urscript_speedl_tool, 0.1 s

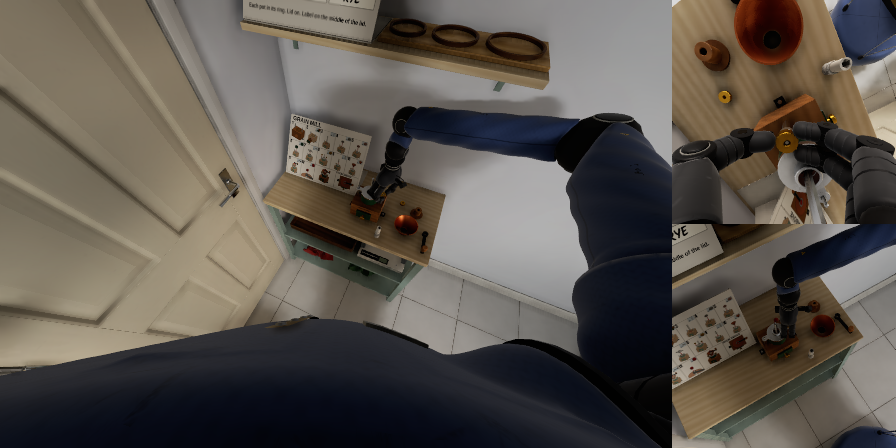R 208 796 627, -1 100 1, -84 0 -54, 20, tips 0 -21 157, 15 19 159, -15 23 159. Base. Camera 930, 0 86 52, 100 0 0

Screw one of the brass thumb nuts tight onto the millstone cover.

speedl(in_tool([-0.007, 0.000, 0.001, 0.01, 0.02, -1.85]), a=5)
rq_move(222)
set_thumb([0.000, 0.000, 0.000])
set_index([0.000, 0.000, 0.000])
set_middle([0.000, 0.013, 0.004])
set_base([0.000, 0.000, 0.00])
